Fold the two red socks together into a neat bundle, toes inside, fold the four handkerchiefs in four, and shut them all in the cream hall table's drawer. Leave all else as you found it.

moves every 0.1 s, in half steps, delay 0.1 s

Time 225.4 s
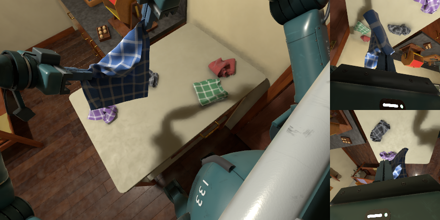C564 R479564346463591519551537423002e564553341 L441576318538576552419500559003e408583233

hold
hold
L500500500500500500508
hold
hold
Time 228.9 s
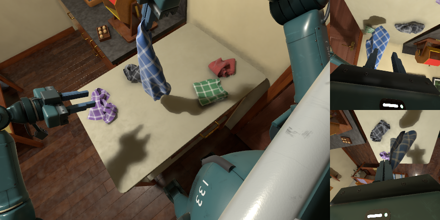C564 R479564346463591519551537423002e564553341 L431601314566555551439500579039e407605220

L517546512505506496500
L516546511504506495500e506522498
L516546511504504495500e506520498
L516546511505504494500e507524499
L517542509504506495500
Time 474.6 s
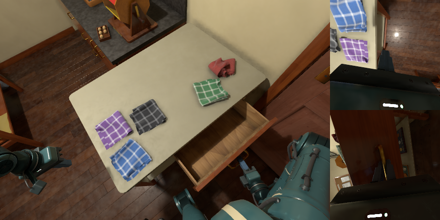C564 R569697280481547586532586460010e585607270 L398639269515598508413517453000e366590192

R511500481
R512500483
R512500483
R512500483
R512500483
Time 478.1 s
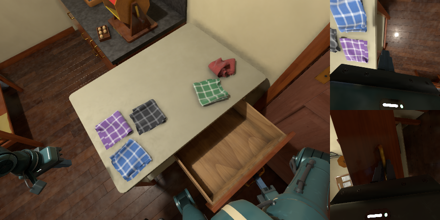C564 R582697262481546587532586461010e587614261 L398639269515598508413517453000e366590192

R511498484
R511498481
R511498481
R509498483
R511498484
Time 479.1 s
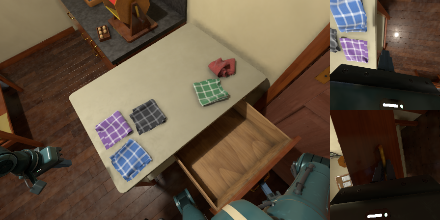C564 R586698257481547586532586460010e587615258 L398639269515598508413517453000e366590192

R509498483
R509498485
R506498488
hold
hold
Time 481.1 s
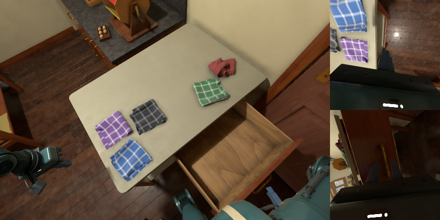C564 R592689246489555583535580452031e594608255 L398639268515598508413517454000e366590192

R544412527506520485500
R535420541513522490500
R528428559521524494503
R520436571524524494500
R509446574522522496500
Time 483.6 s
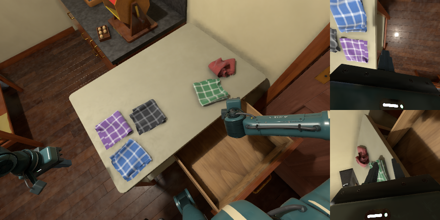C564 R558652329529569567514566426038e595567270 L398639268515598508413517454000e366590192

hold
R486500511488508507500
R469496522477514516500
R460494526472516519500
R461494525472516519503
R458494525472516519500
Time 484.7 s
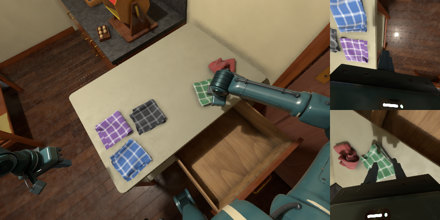C564 R542650339517595527481531407041e589583277 L398638268515598508413517454000e366590192

R472502516487526513500
R481510512493534508500
R486512511498536507500
R484512512498536507500
R483512511498538507500
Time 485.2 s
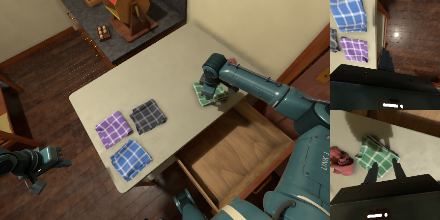C564 R535651344511599512454516413041e580590283 L398638268515598508413517454000e366590192

R483512511499538506500
R484512512498536504500
R484512512496536505500
R483514511498536507500
R483512511499536506500
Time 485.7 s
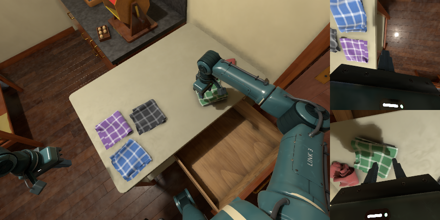C564 R530654347509599506426510434041e574595287 L398639268515598508413517453000e366590192

R484512512498536504500
R483512511496536505500
R483512511498536507500
R486510511499534506500
R491506507500522503500
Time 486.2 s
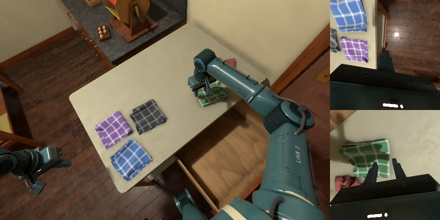C564 R525658350504600501407504463041e568600289 L398639268515598508413517454000e366590192

hold
hold
hold
R500512500
R500522500
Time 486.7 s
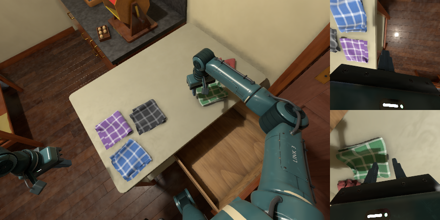C564 R524658351503600501404503472041e566600290 L398638268515598508413517454000e366590192

R502528499
R503524500
R500514500
hold
R500500500
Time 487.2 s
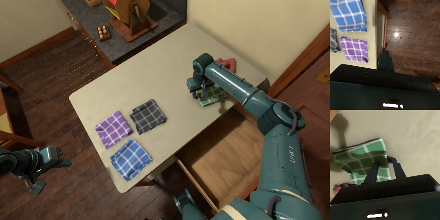C564 R524664351503600501404503472041e566602289 L398639268515598508413517454000e366590192

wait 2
R500504500
R500508500
R500508500
R500508500
R500508500
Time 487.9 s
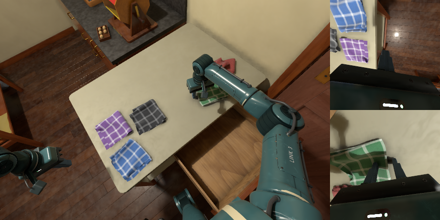C564 R524665351503600501404503472041e565603289 L398639268515598508413517454000e366590192

R500508500
R500510500
R500500500
hold
hold
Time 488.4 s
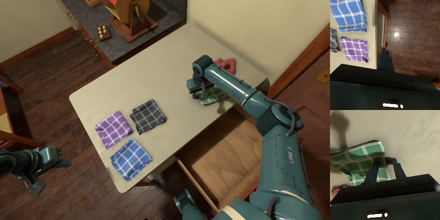C564 R524666351503600501404504472041e565603289 L398638268515598508413517454000e366590192

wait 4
R499504498
hold
R500506500
R500506500498500501496
R502508499
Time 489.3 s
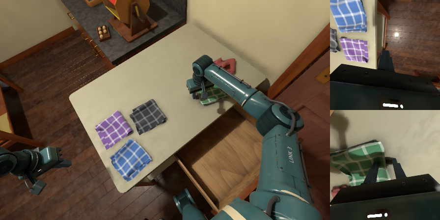C564 R524666351503600501404503472041e565603289 L398638268515598508413517454000e366590192

R503508500498500501495
R504508502
R503508500500500500495
R506508501
R506508501498498501494
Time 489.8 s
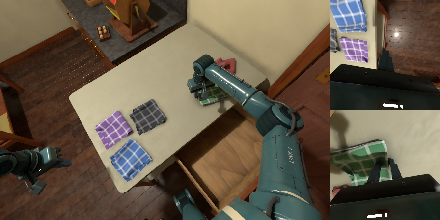C564 R525666351503600501404503472027e565603289 L398638268515598508413517454000e366590192

R506508501
R503508500498500501493
R506508501
R506508501500500500494
R508508501
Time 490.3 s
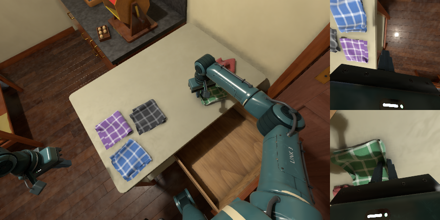C564 R526666352503600501404503472015e566603289 L398638268515598508413517454000e366590192

R508508501500500500496
R508508501
R508508501
R510508503
R510508503
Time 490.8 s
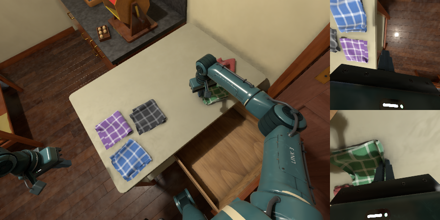C564 R527666352503600501404503472005e566603289 L398638268515598508413517454000e366590192

hold
hold
hold
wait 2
R504482499501500492500
R506458498502500486500
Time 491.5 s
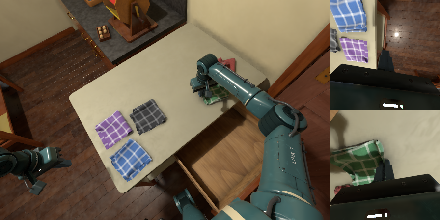C564 R528666352504600501404504472005e567603289 L398638268515598508413517454000e366590192

R509444498503498485500
R512444496503496485500
R516444498503494485500
R519444498503492485500
R521448494505492486500
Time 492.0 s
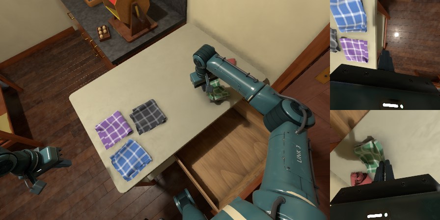C564 R532651351518598505407518469005e568598290 L398638268515598508413517454000e366590192

R524452489505490491500
R531460484509488495500
R535468480513488497500
R538468478514488499500
R537470476513488500500
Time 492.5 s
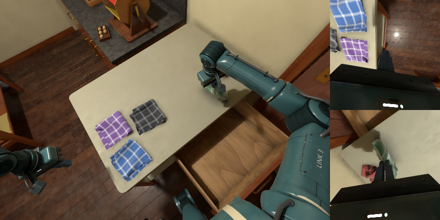C564 R539640347523596516412527461005e577591286 L399638268515598508413517454000e366590192

R539482472510488500500
R540496466504490499500
R541504465504490499500
R541506465504490499500
R540506464504492499500
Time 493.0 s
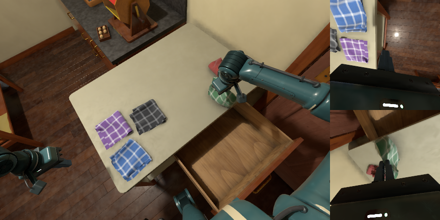C564 R550637339521594526416531455005e591576275 L398639268516598508413517454000e366590192

R540506464503492500500
R540508464502492499500
R541508465502492499500
R538518468503494500500
R534530471504496502500
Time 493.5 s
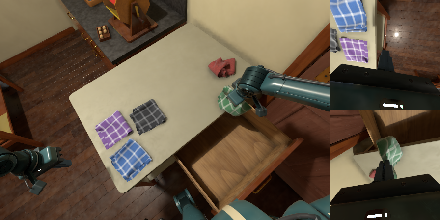C564 R562639330520593530420533450005e597559264 L398639268515598508413517454000e366590192

R530538477e505486484
R531540478501498502500
R530542477
R528542478501498502500
R519548485
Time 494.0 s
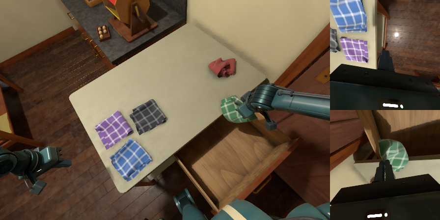C564 R570650323518593532421533449005e598553260 L398638268515598508413517454000e366590192

R511552491
R505556494
R506552495
R505532496
hold
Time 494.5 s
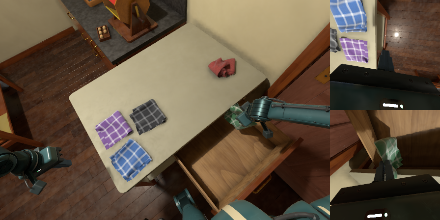C564 R573664321518593533421533448005e598558263 L398638268515598508413517454000e366590192

hold
hold
R498500501
hold
R500500500502500499500
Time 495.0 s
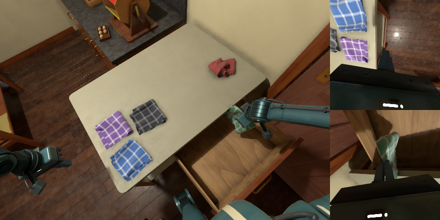C564 R573664321518593533421533448005e597559264 L398638268515598508413517454000e366590192

hold
hold
hold
hold
hold
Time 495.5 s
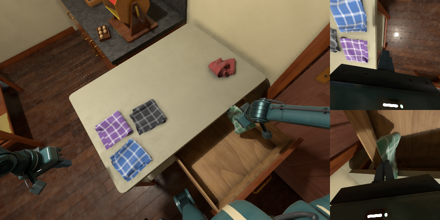C564 R573664321518593533421534449005e597559264 L398639268515598508413517454000e366590192

hold
hold
hold
hold
hold
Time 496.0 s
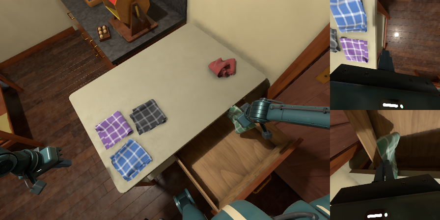C564 R573664321518593533421534449005e597559264 L398639268515598508413517454000e366590192

hold
hold
hold
hold
R507510509
R515522516
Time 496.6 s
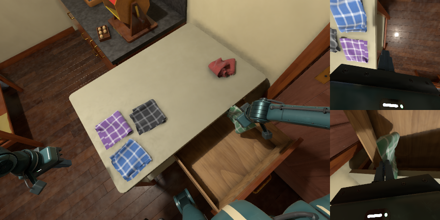C564 R573664321518593533421534449005e597559264 L398638268515598508413517454000e366590192

R519526518
R519526518
R516526518
R516526518
R515526519
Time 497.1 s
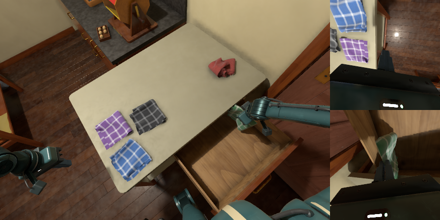C564 R578671326518593533421534449005e597564267 L398638268515598508413517454000e366590192

R515526519
R510526520
R509526521
R506528521
R504528518
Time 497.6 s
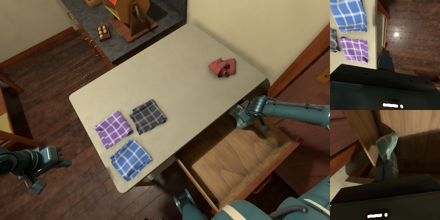C564 R581678332518593533421534449005e595571270 L398638268515598508413517454000e366590192

R493528508
R484526495
R479526489
R477526487
R476524486502500499500
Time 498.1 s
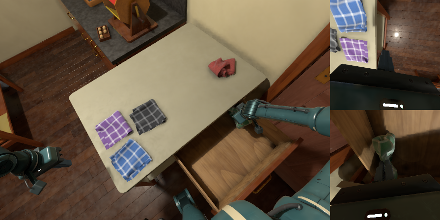C564 R578686332518593533421534449005e593577272 L398639268515598508413517454000e366590192

R478520484
R476520483502502499500
R476520483502502496500
R478520482502500496500
R476520483
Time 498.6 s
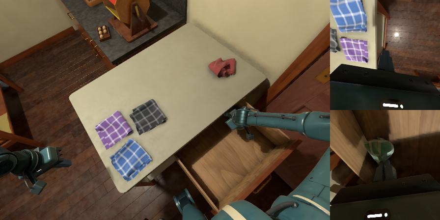C564 R571692328520592535422536450005e592582274 L398639268515598508413517453000e366590192

R478520484503500498500
R476522483
R479522483502502496500
R479520483
R487512490502500499500
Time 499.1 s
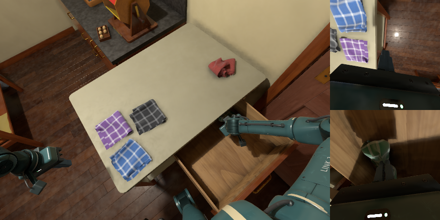C564 R565697323523590536422540451005e590588275 L398638268515598508413517454000e366590192

hold
R500500500
hold
hold
R495506496500500497500
R488512491504502495500
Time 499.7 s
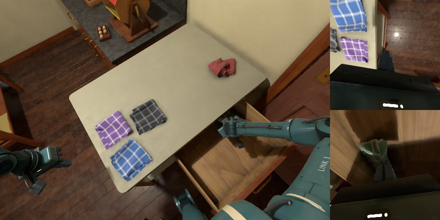C564 R564699322523590537423540451005e589590275 L398639268515598508413517454000e366590192

R484516489504502495500
R484516489504500495500
R486516488504500495500
R486516488505502496500
R486516488505502496500
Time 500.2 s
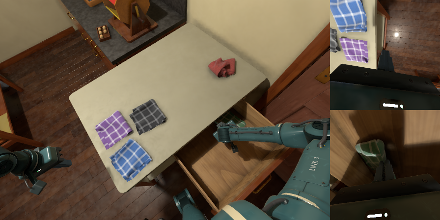C564 R560703319528587540424545453005e587596275 L398638268515598508413517454000e366590192

R487516490502500496500
R486516488502500496500
R487514490
R492508493e489508506
R496502498502500499500
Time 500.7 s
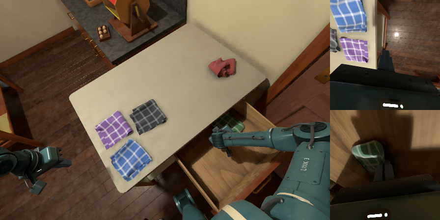C564 R557707316531586541425549455005e584602275 L398638268515598508413517454000e366590192

hold
hold
hold
R501500502500500500505
R500500500
hold
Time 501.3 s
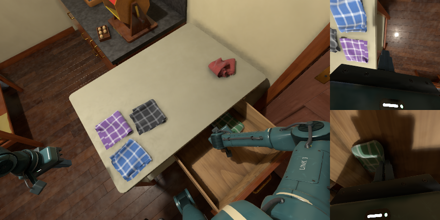C564 R557707316531585542425549455009e583602276 L398639268515598508413517453000e366590192

hold
R500498500500500500509
hold
hold
hold
R486500488497500502500
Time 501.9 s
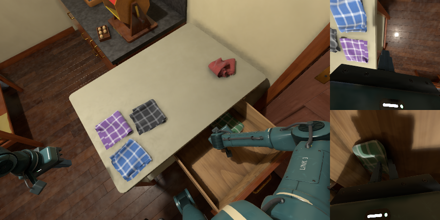C564 R556707316531585542425549455018e583602276 L398639268515598508413517454000e366590192

R471502479495500506500
R466502476492498509500
R469498476491496512500
R480486480490496513500
R491476485488498514504
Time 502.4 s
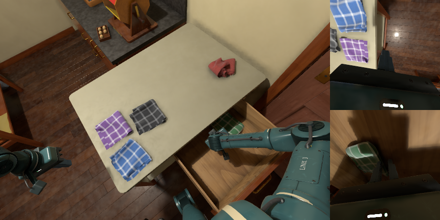C564 R550707311525589538423542452018e583601276 L398639268515598508413517453000e366590192

R497468490489498516500
R499466493491496515504
R505464494491496512500
R506464495492498509500
R508464497493498508500
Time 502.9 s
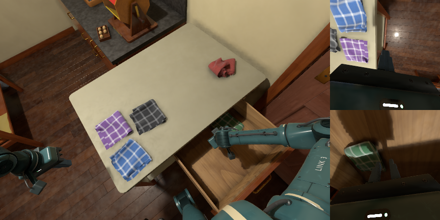C564 R549698308512595530420527446024e589590275 L398639268515598508413517454000e366590192

R509464495493498508504
R511464494493498508500
R509464495495498509500
R510466497495500509500
R508468497495500506500
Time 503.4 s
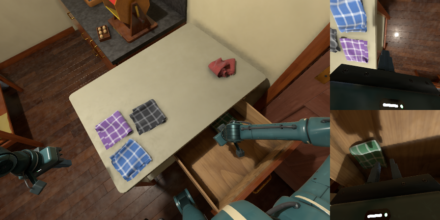C564 R551688307504597524419518443028e593578272 L398639268515598508413517454000e366590192

R506480498
R502492499498498501503
hold
hold
hold
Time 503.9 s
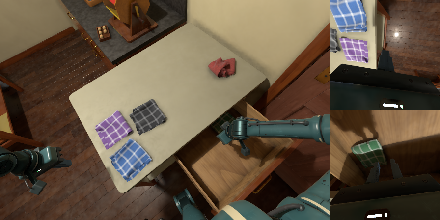C564 R553684306501598522419514442031e595573271 L398639268515598508413517454000e366590192

hold
R506470505493490498503
R512438509488478497507
R513424510485472497500
R513428510484470495503
R513432513484470495500
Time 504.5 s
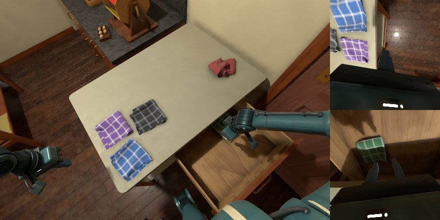C564 R555673308501599515428511432038e596565268 L398638268515598508413517454000e366590192

R513436520486470495504
R516454531491470492500
R517472545496470488503
R515480549499470486500
R516480551499470486503
